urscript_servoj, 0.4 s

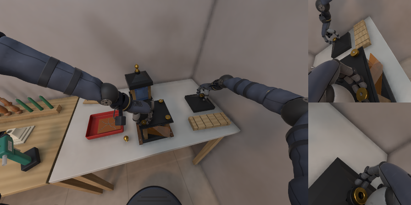R joints 86 43 -105 57 100 -36 -5, 716 -352 75, 1 -2 -100, 96 27 0, 47, tips 15 16 124, 24 77 126, 7 78 125, -10 40 66, -22 39 60. L joints 136 26 -145 126 103 -9 13, 416 49 178, 0 0 -100, -40 92 0, 17, tips 16 -30 124, 24 -62 125, 6 -62 125, -10 -43 56, -22 -42 51. Torso joints 695. Base. Head 0 45. Camera 132 0 590, 71 0 -71, 0 -100 0
servoj([1.5084, 0.7584, -1.8387, 0.9941, 1.7376, -0.6355, -0.0796]) # right
rq_move(130) # right
set_thumb([0.015, 0.016, 0.124]) # right
set_index([0.024, 0.077, 0.126]) # right
set_middle([0.007, 0.078, 0.125]) # right
set_ring([-0.010, 0.040, 0.066]) # right
set_little([-0.022, 0.039, 0.060]) # right
servoj([2.3795, 0.4506, -2.5365, 2.2014, 1.7982, -0.1509, 0.2335]) # left
rq_move(209) # left
set_thumb([0.016, -0.030, 0.124]) # left
set_index([0.024, -0.062, 0.125]) # left
set_middle([0.006, -0.062, 0.125]) # left
set_ring([-0.010, -0.043, 0.056]) # left
set_little([-0.022, -0.042, 0.051]) # left
set_torso([0.695])
set_base([0.000, 0.000, 0.0000])
set_head([0.0009, 0.7820])

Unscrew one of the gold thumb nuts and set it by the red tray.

servoj([1.5110, 0.7616, -1.8399, 0.9997, 1.7352, -0.6352, -0.0759]) # right
servoj([2.3333, 0.5088, -2.4468, 2.2555, 1.2309, -0.3138, 0.9053]) # left
rq_move(248) # left
set_thumb([0.019, -0.043, 0.120]) # left
set_index([0.023, -0.054, 0.123]) # left
set_middle([0.006, -0.056, 0.123]) # left
set_little([-0.021, -0.041, 0.051]) # left
set_base([0.000, 0.000, 0.0001])
set_head([0.0016, 0.7830])
